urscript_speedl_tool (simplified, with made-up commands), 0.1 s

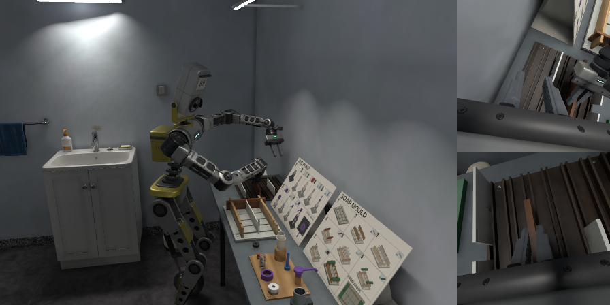R 150 769 1922, -12 73 67, 98 -1 18, 9. L 295 613 1970, 23 76 -60, -93 0 -37, 30. Base. Camera 1620, 0 29 96, 100 0 0

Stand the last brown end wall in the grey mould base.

right: speedl(in_tool([0.012, 0.000, -0.013, 0.00, 0.00, 0.00]), a=5)
right: rq_move(254)
left: speedl(in_tool([0.000, 0.000, 0.000, 0.00, 0.00, 0.00]), a=5)
left: rq_move(184)
set_base([0.000, 0.000, 0.00])
